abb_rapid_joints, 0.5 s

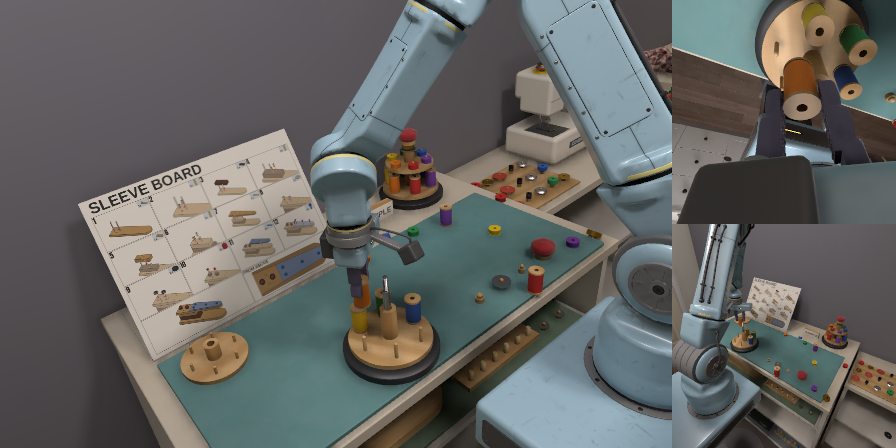R joints -6 27 37 124 -38 43 16, 385 238 158, 0 0 -100, 58 -82 0, 26. Torso joints 505. Camera -135 595 645, 72 -47 -51, -60 -79 -12
MoveAbsJ [-6.4,26.5,37.4,123.8,-37.7,43.5,15.7], vmax, fine, tool0;
g_MoveTo 25.8;
Set_torso [504.8];

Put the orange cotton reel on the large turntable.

MoveAbsJ [-12.1,30.0,34.5,125.8,-40.5,37.5,22.5], vmax, fine, tool0;
g_MoveTo 0.2;
